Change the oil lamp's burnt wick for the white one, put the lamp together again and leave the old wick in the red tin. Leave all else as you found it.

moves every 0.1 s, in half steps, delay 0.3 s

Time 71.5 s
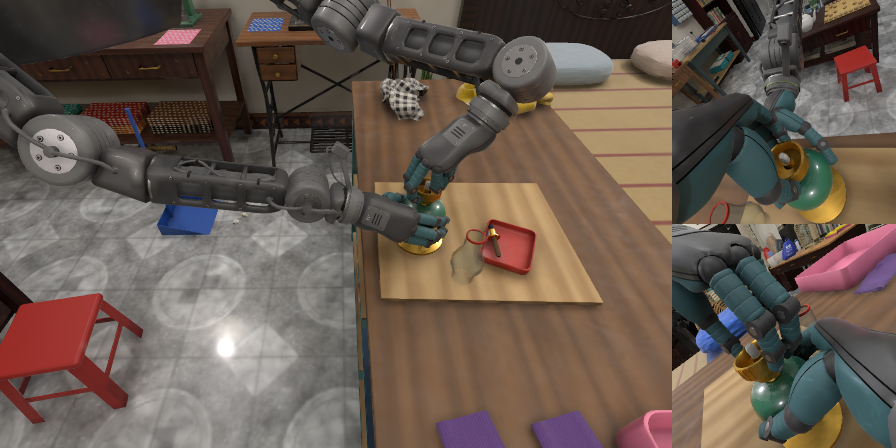C545 R537615376568545558565500424074t515501624i521589626m504589625r488584622e400574367 L536603374493600507590503544041t513482624i523426625m506426625r490457556e502551441

L500502504502524499500e471428428
L498500507502516499500e478444446
hold
Lt504485498m501507499
hold
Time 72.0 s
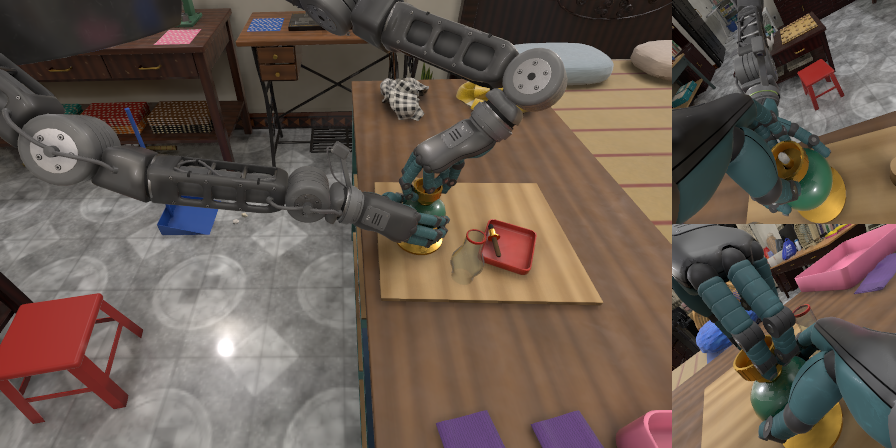C545 R537615376568545558565500424074t515501624i521589626m504589625r488584622e400573367 L536603374496599509598503517041t513482624i523426625m506426625r490457556e497534424

Lt506484498
hold
L502504506
L501506504t504489499i499505499m500505499e506514511
Ri498492500m501496500 L501506504500494500500t501498500i500501500m500501500e520548542
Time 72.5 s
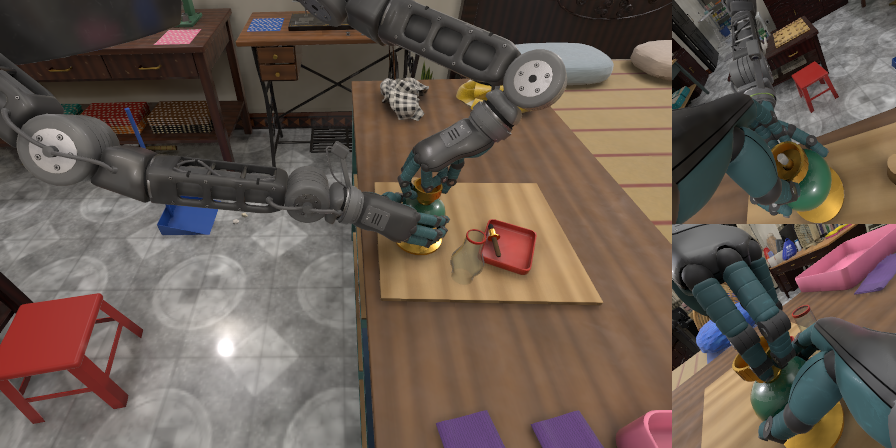C545 R537614376568545558565500424074t515501624i521589626m504589625r488584622e400573367 L536603374496599509599502516041t512482624i523426625m507426625r490457556e497534423

L502504506500488500500t500502500i500499500m500499500
L503504507499478498500t500504500i500497500m500497500
L503504503497458499500t500504500i500496500m500497500
L503504501497436499500
L503500501497414497500m500499500
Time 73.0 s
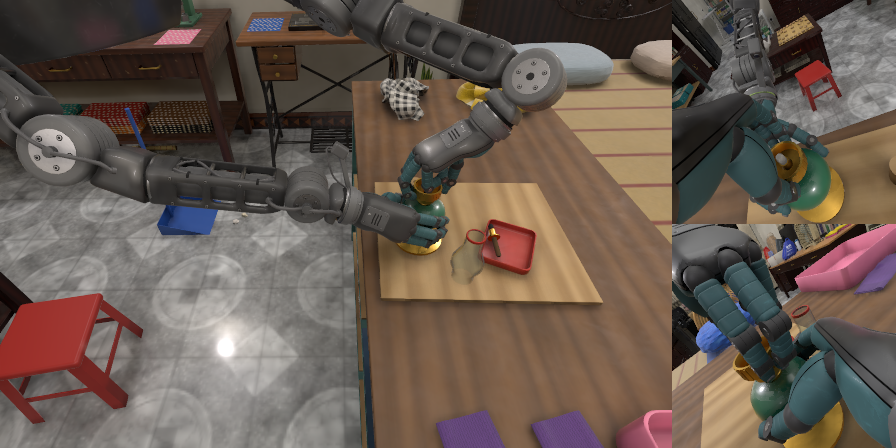C545 R537615376568545558565500424074t515501624i520589626m504589625r488584622e400573367 L536603375496599509598502522044t512484624i523425625m507424626r490457556e501544433

L503498501497402497500e496584621
L501500504497394499500
L501500502497388499500m500500499e468572604
L503498501497388497500
L503498501499390496500
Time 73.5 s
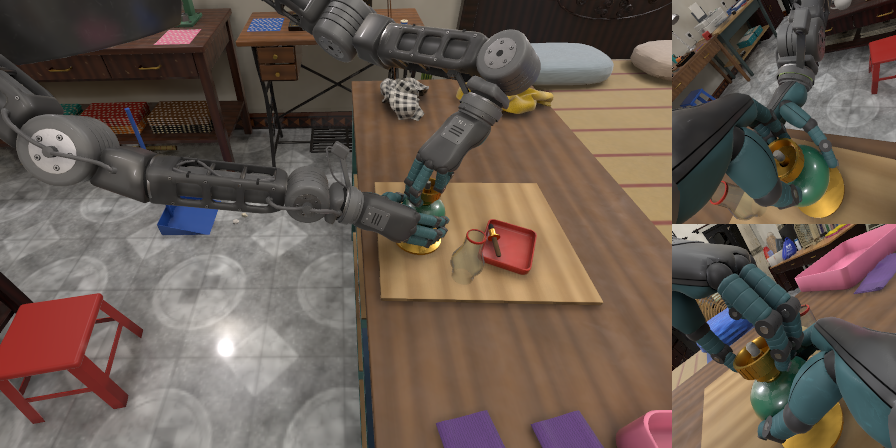C545 R537615376568545558565500424074t516501624i520589626m504589626r488584622e400573366 L536604375494600504560500580051t512487624i523421625m507420626r490457556e501565461

L501498502499392496500e461544544
L500498500499394496500m500501500
L497500499499392498500
L497500499501388497500i499502500
L499498498501386497500
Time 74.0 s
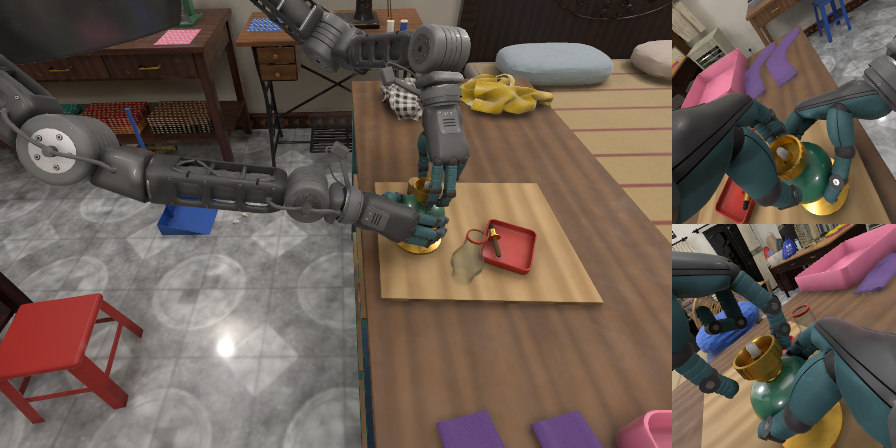C545 R537615376568545558565500424074t516501624i520589626m504589626r488584622e400574366 L537604376496600498464500593052t512487624i524420625m507420625r490457556e491579476

L499498498501386497500i500501500
L499498498504386499500m500499501
L499498496504386500500t502499500i501499500r500502504e477488391
L499498496504386500500m500499500r500503506
L503496497504388500500t502499500r500503507
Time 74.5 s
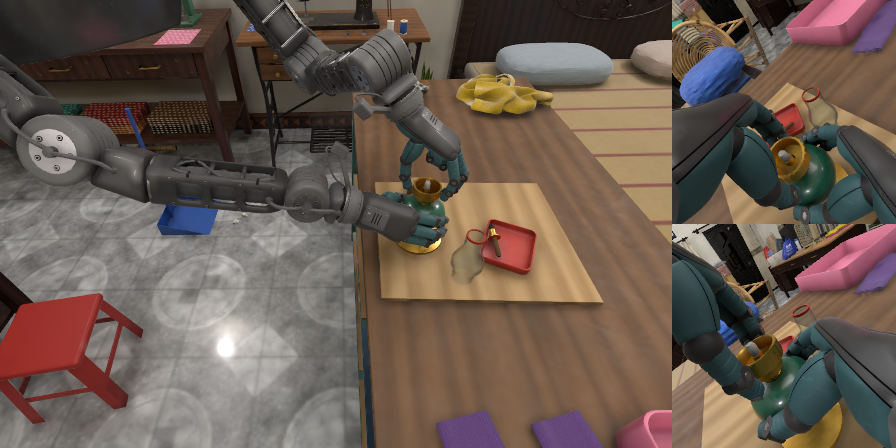C545 R537615376568545558565500424074t516501624i520589626m504589626r488584622e400574367 L536604376500600496401501517051t512487624i523422625m507421625r490457556e480585459

L500496496503408501500r500501506e456464386
Rt501517501i500492500 L499496496503434501500t502499500e441470398
L495502498503464503500e457480435
L497502499
L503500501502498499500
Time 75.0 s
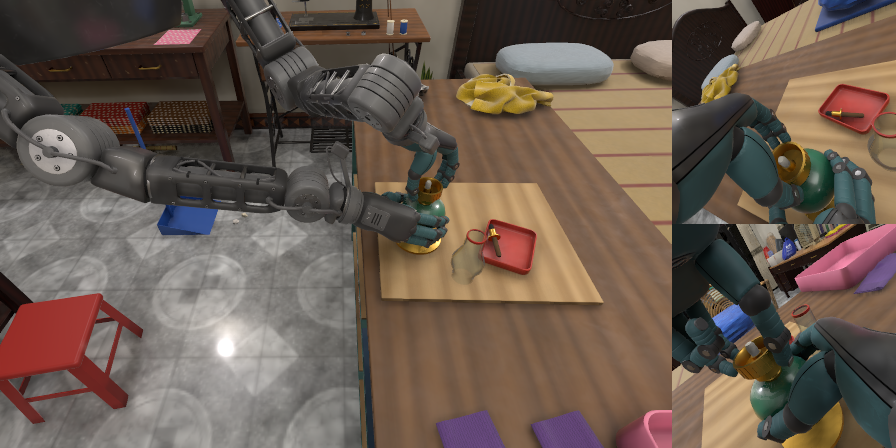C545 R537614376568545558565500424074t516501624i520589626m504589626r488584622e400573367 L537603376501600499429500430052t514488624i524421625m507420625r490460564e471578431

Lt500499500
Li500503500m500503500r500500501
L500500500500504500500t500499500i500505500m500505500
L500500500500510500500e507506512
L500500500500534500500i500505500m500505500e513520540
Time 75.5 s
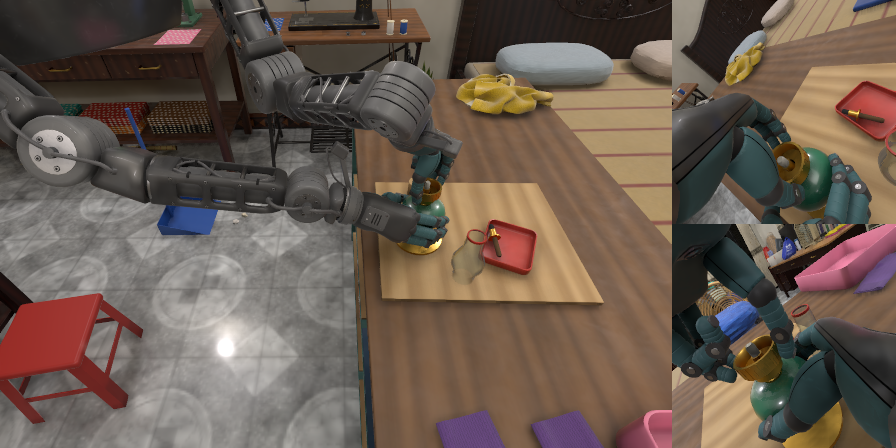C545 R537615376568545558565500424074t515501624i521589626m504589626r488584622e400574366 L536603376500600500437500423052t515487624i524421625m507420625r490460565e469576427

L502500499500566500500i500505500m500505500
L498502501501590502500i500505500m500505500
L498502501501604502500i500499500m500505500e520542599
L497502499500612500500t500495500i500503500m500501500e541528617
L497504499500614500500t500489499i499506499m500503499r500500498
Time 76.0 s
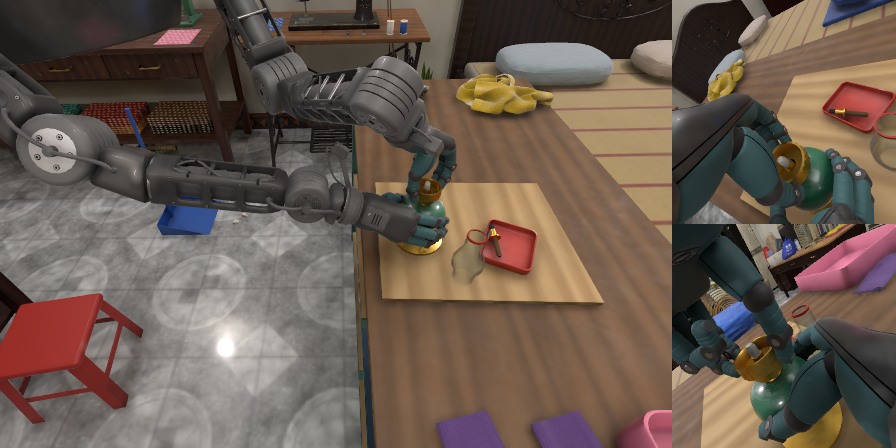C545 R537615376568545558565500424074t515501624i521589626m504589626r488584622e400573367 L536603376500600500414500449044t515487624i524427626m507427625r490460566e470583439

L496502500501612502500t501484498i499510498m500506498r500500497
L496502500501612504500i499511498e540490585
L496504500500612504500i499512498m500508498r500500497
L494504502500612504500t501489498r500500497
L494504502501614504500
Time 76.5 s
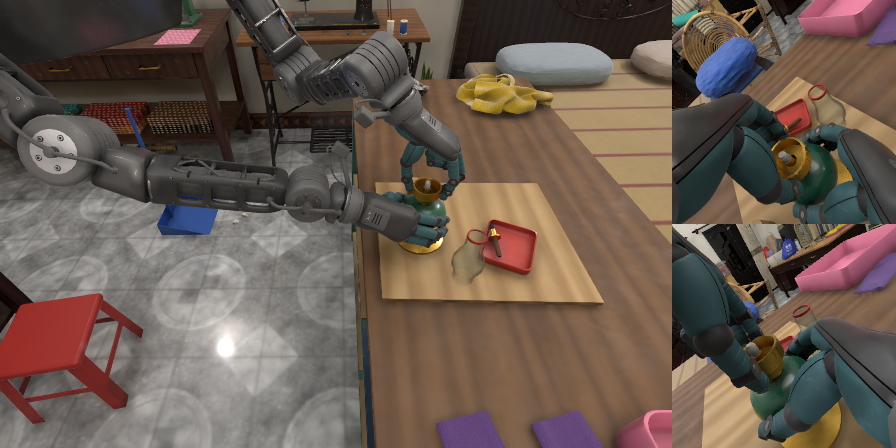C545 R537614376568545558565500424074t515501624i521589626m504589626r488584622e400574366 L536603376501600501412500547040t515481624i524424626m506428625r490460564e481586466

L497506503501614504500r500500497
Rt502516500 L503498503499612503500i498511498m500504498
Ri499493500 L507496502499612503500t501493499r500499497
L505496502501612502500i499511498
L503496501501612504500r500499498
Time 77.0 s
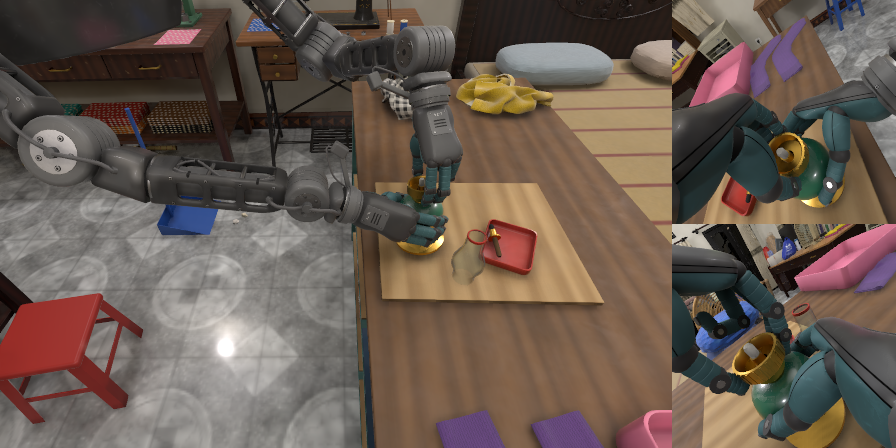C545 R537615377568545558565500424070t516502625i521588626m505585625r488584622e400574367 L535604376501600501497499600033t515478623i524426626m506432624r490460560e494576472

L501496502501600504500r500499498
L501496502501582502500m500502500
Rt502515500 L501496504503552501500t502492499i499509498r500499499
L500496504503522501500
hold
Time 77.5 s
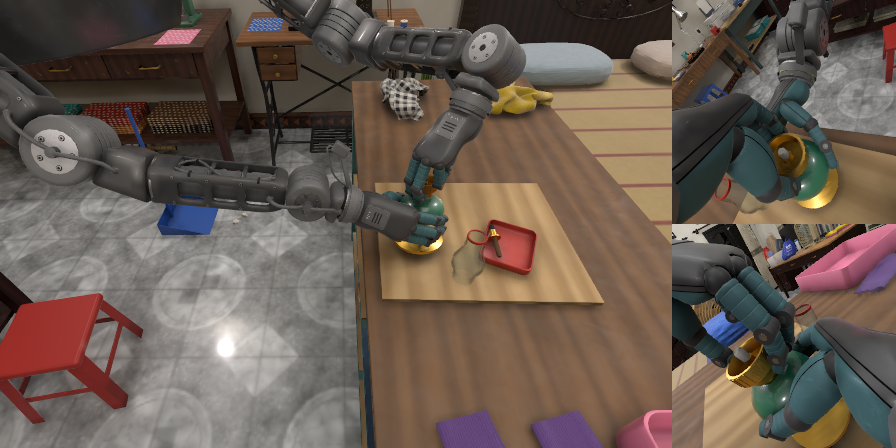C545 R537614377568545558565500424069t515503625i520587625m505585625r488584622e400574367 L536604376501600499580500559033t514479624i524428626m506433623r490458556e502561453

L500498504t503490498m501500500r500499500
Lt503491498i499507498
L501498504503492501500t501496499i500503499m500501500
L500500504503484501500t500501500i500499500m499500500r500501500
L499500503503460501500t500503500i500497500m500498500
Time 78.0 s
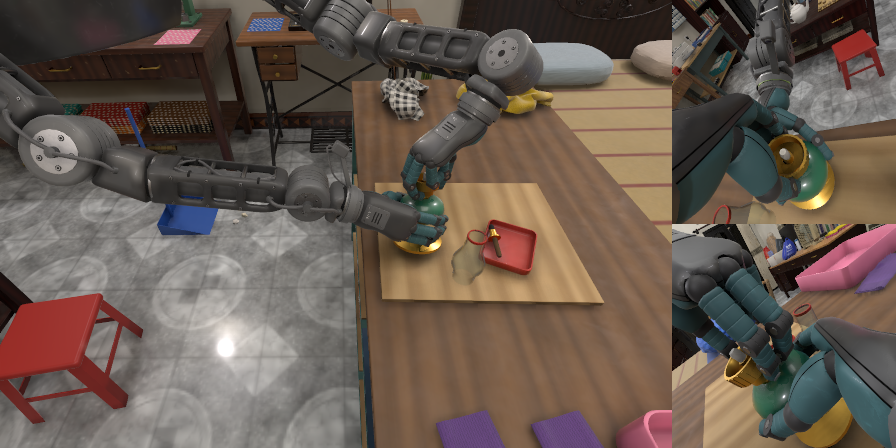C545 R537614377568545558565500424069t515503624i520588625m505585625r488584622e400574367 L536604376501600499589500545033t514479624i524429625m506433623r490457556e502558450

L499500503503434501500t501505500i500495500m500495500
L499502503503410501500t502507500i500493500m501489501r500501504
Rt501514499i500488500m499497499r500497500 L499504503501394502500t502505500m501489501r500502506e467562578
Ri501486500 L498502501498386501500t501502500m501490501r500502508
L499500498498386501500m500497500r500501506
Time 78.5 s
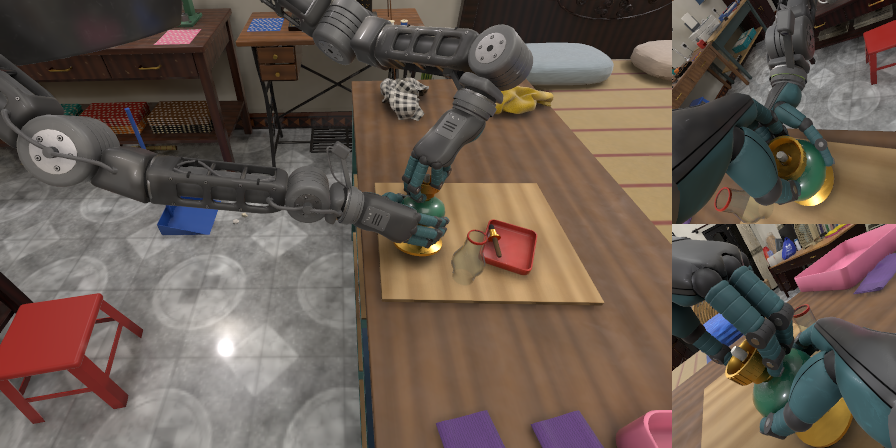C545 R537615376568545558565500424067t515506625i520590625m505585625r488584622e400574366 L536603376501600500567499574042t513483624i524424625m505428624r490458556e500567462

L501498497500388500500m500501500r500500504e458544535
L501498497500388500500
L499500496497386499500r500500501
L501500497499386498500
L501500497499386498500
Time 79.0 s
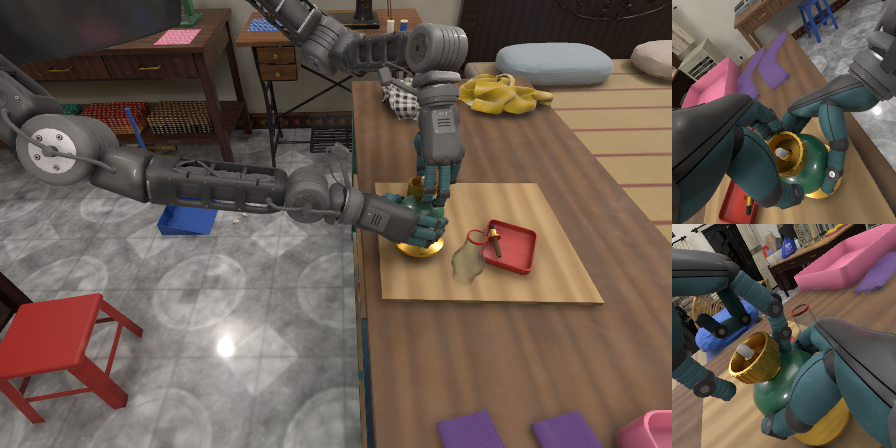C545 R537615376568545558565501424066t514505624i520589625m504584625r488582622e400573366 L536604376500600501471499596052t515487624i524420625m506419625r490460565e489580475

L501498497499386498500
L501498497500386500500
Rt503515500i500489500 L501498497500386500500
L501498497502386499500t503497501
L501496497502388499500t504495501
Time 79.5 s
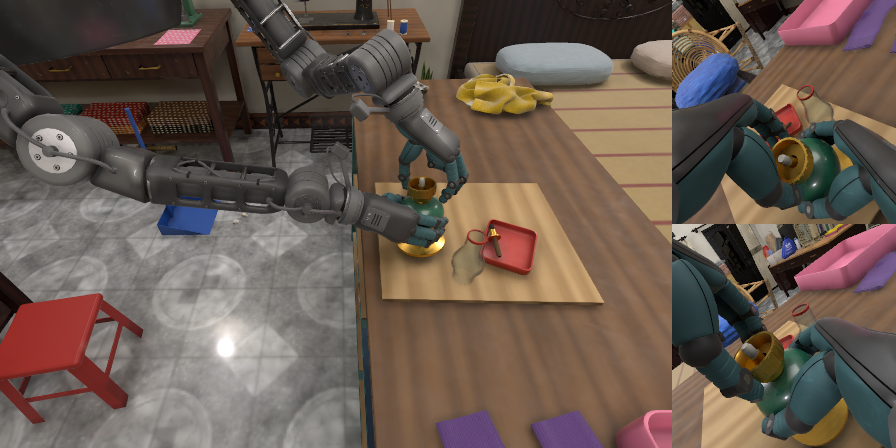C545 R537615376568545558565501424066t514506624i520589625m503583625r488582622e400573366 L536604376500600499403500523053t514488624i524420625m506420625r490460566e478586458

L501496497502402499500t505493501
L501496497503420501500t505492500e464458403
L499498498503452501500t503494500e462472427
L494502496501482502500t502494500
Ri500487500
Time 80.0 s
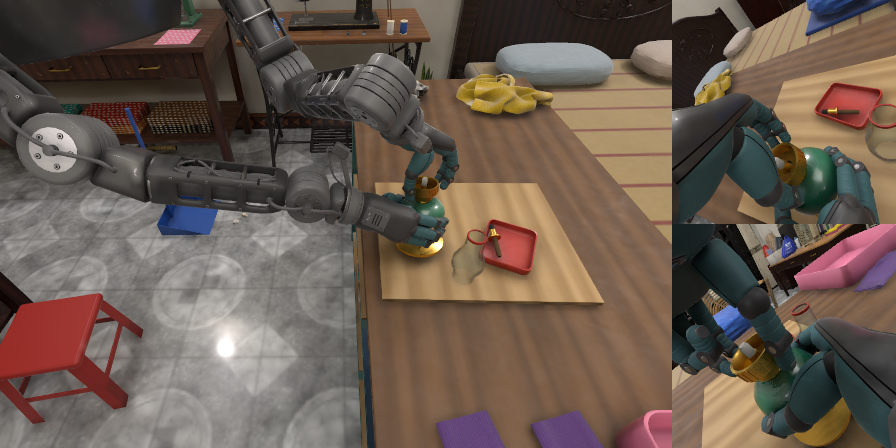C545 R537615376567545558565501424065t514507624i520589625m503584625r488582622e401573367 L537604376501600499426500433053t515488625i524420625m506420625r490460566e471578432

hold
L502498499
Lt499498499
L499500503
L498500511t499499499e491508503
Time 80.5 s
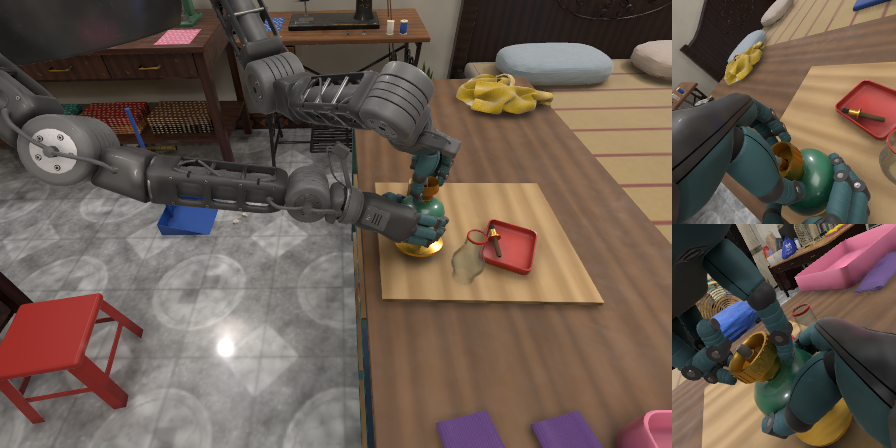C545 R537615376568545558565500424065t514506624i520589625m503584624r488582622e400574367 L536604376500600500437500423049t517485625i524420625m506420625r490460566e468577428

L497500514t499499500e486510503
L497500510t498498500
Lt498498500
hold
hold
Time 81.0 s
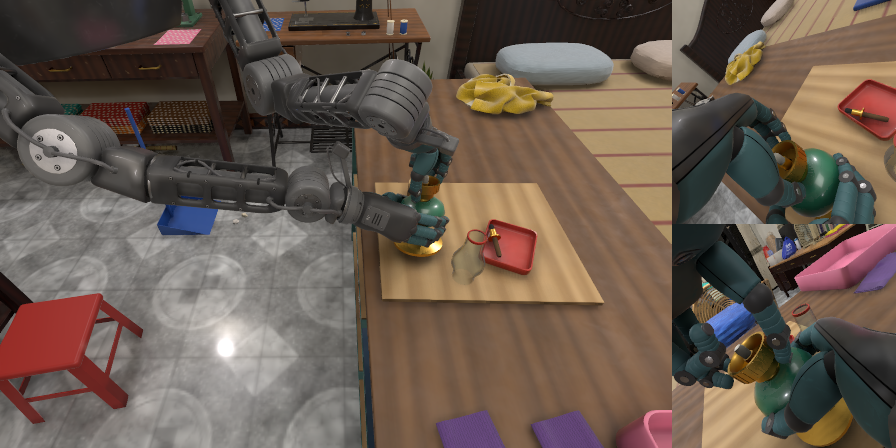C545 R537615376568545558565500424065t514506624i520589625m503584624r488582622e400574367 L535604378500600500437500423051t516486624i524420625m506420625r490460566e466578428

L500498500500504500500t499499500i500505500m500504500
L500500500500512500500e509508518
L501500502502540499500t499500500i500505500m500504500
L503500501502572499500i500505500m500504500e509540569
L499502503501596502500t500499500i500505500m500504500
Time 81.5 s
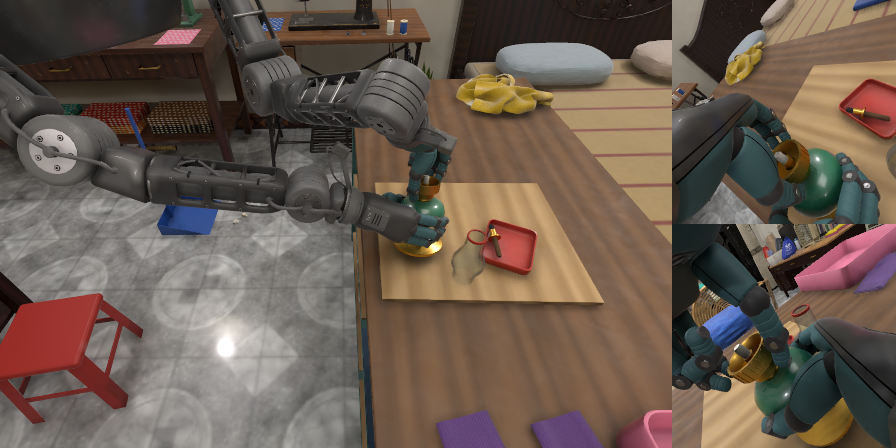C545 R537615376568545558565500424065t514506624i520589625m503584624r488582622e400574367 L535604378500600500435500424050t515487624i524422625m506422625r490460566e467579430

L501502502501608502500t500499500i500505500m500504500e525538608
Rt503514500i500488501m501499501 L501502502500612500500i500505500m500504500e542522619
L500502500500614500500i500505500m500504500
L497500499499616503500i500505500m500504500
L497500499499616503500i500499500m500504501
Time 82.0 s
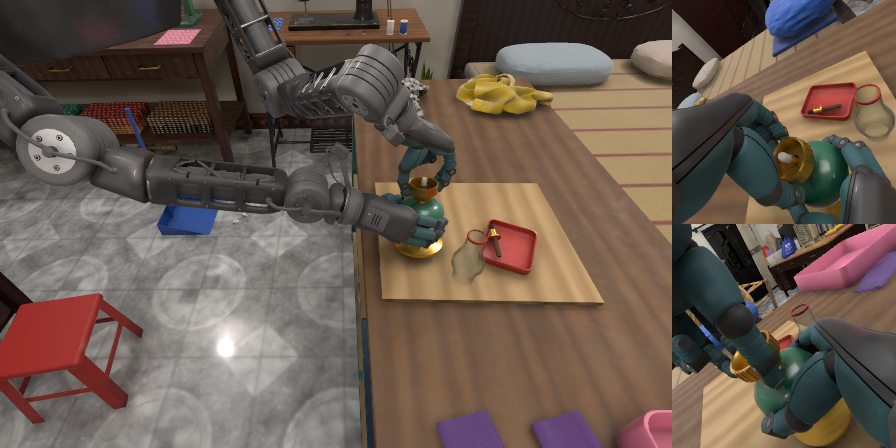C545 R537615376568545558565501424065t514506624i520589625m503584625r488582622e400573366 L535604378500600501402500479044t515488624i524429625m506427625r490460566e470587447

L500500500499614503500m500504501
L500500500499614503500m500504500
L497498499499614503500m500506500
L496500500499616503500i500502500m500506500
L494502502499616503500i500502500m500505500
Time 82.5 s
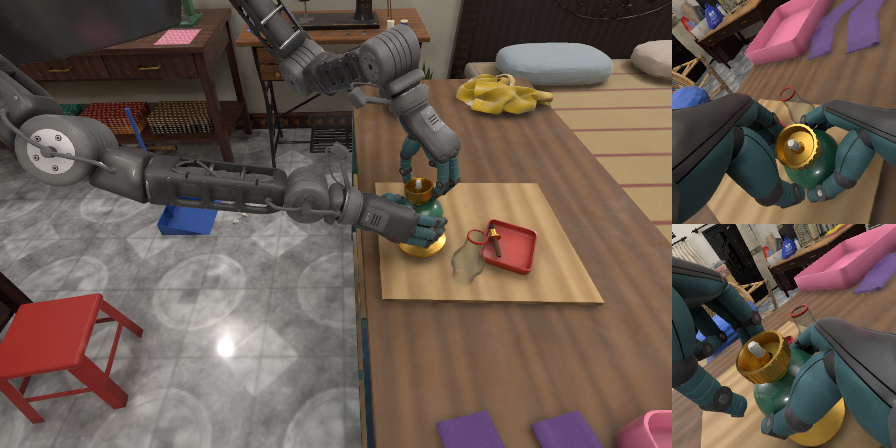C545 R537614376568545558565500424065t514505624i520587626m504583626r488582622e400573366 L536604379500600502441499581041t515487624i524427626m506434626r490460566e484584473

Rt503515500i500495500m500499499 L495504504501616502500i501503500m500506500
L493506505501616502500i501502499m500506500
Rt503516500i500499500 L494508507503614503500i502497499m500506500
Rt498516500i501499500 L494510507503602503500m500506500
L494508507503582501500t500494500i504502500m500501499
